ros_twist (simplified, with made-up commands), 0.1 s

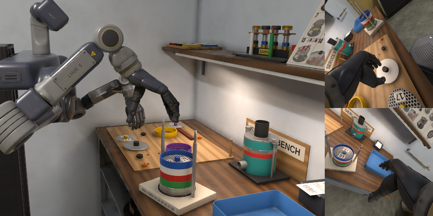R 340 -430 355, 0 0 -100, 100 0 0, 96, tips 15 -12 123, 21 106 124, 4 106 125, -13 107 122, -28 104 102. L 404 297 114, 0 -1 -100, -22 97 0, 38, tips 15 -20 125, 21 -73 126, 4 -73 125, -13 -74 122, -27 -76 110. Base. Camera 152 -1256 589, 25 94 -24, 97 -25 2

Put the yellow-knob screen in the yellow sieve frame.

right_twist: {linear: {x: 0.001, y: 0.003, z: 0.001}, angular: {x: 0.00, y: 0.00, z: 0.00}}
right_gripper: {position: 0.096}
right_thumb: {thumb_x: 0.000, thumb_y: 0.000, thumb_z: 0.000}
right_index: {index_x: 0.000, index_y: 0.000, index_z: 0.000}
right_middle: {middle_x: 0.000, middle_y: 0.000, middle_z: 0.000}
right_ring: {ring_x: 0.000, ring_y: 0.000, ring_z: 0.000}
right_little: {little_x: 0.000, little_y: 0.000, little_z: 0.000}
left_twist: {linear: {x: -0.031, y: 0.222, z: -0.090}, angular: {x: 0.00, y: 0.00, z: 0.00}}
left_gripper: {position: 0.038}
left_thumb: {thumb_x: 0.000, thumb_y: 0.000, thumb_z: 0.000}
left_index: {index_x: 0.000, index_y: 0.000, index_z: 0.000}
left_middle: {middle_x: 0.000, middle_y: 0.000, middle_z: 0.000}
left_ring: {ring_x: 0.000, ring_y: 0.000, ring_z: 0.000}
left_little: {little_x: 0.000, little_y: 0.000, little_z: 0.000}
cmd_vel: {linear: {x: 0.000, y: 0.000}, angular: {z: 0.00}}
